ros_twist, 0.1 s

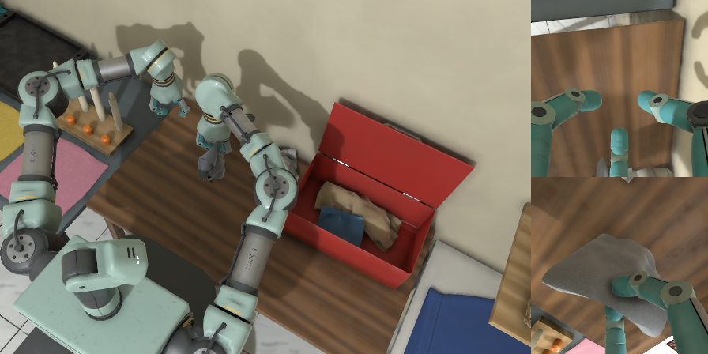R 538 82 164, 4 0 -100, -98 -20 -3, 65, tips 0 -106 133, 7 -3 140, -8 -1 141. L 607 274 137, 17 0 -98, 90 41 16, 40, tips 0 28 147, 24 -14 146, -24 -14 147. Base. Camera -84 -304 1232, 49 18 -85, 49 -87 10

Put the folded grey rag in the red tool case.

right_twist: {linear: {x: 0.000, y: 0.000, z: 0.000}, angular: {x: 0.00, y: 0.00, z: 0.00}}
right_gripper: {position: 0.064}
right_thumb: {thumb_x: 0.000, thumb_y: 0.000, thumb_z: 0.000}
right_index: {index_x: 0.000, index_y: 0.000, index_z: 0.000}
right_middle: {middle_x: 0.000, middle_y: 0.000, middle_z: 0.000}
left_twist: {linear: {x: 0.000, y: 0.000, z: 0.000}, angular: {x: 0.00, y: 0.00, z: 0.00}}
left_gripper: {position: 0.040}
left_thumb: {thumb_x: 0.000, thumb_y: 0.000, thumb_z: 0.000}
left_index: {index_x: 0.000, index_y: 0.000, index_z: 0.000}
left_middle: {middle_x: 0.000, middle_y: 0.000, middle_z: 0.000}
cmd_vel: {linear: {x: 0.000, y: 0.000}, angular: {z: 0.00}}
